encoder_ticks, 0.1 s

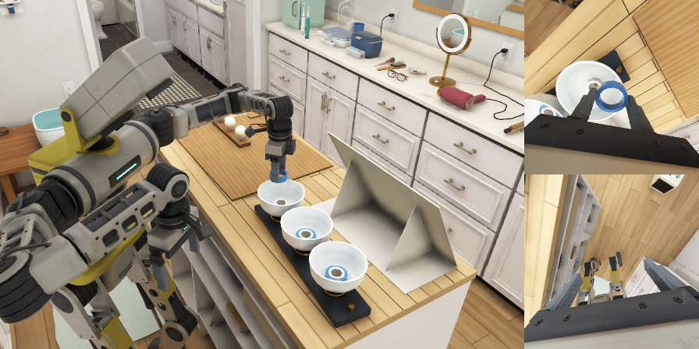R joints 110 46 -86 116 -69 100 -108, 360 -161 211, 0 0 -100, 0 -100 0, 110. L joints 87 69 -70 112 -85 106 47, 389 321 159, 0 0 -100, -8 100 0, 52. Torso joints 431. Base. Camera 789 -708 881, -34 76 -55, 92 40 0
3302,2575,1070,3370,1262,3188,822,110,3034,2837,1256,3318,1084,3260,2586,52,431,0,0,2048

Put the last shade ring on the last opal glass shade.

3304,2574,1071,3368,1265,3190,823,110,3043,2769,1215,3289,1066,3232,2691,41,429,0,0,2048
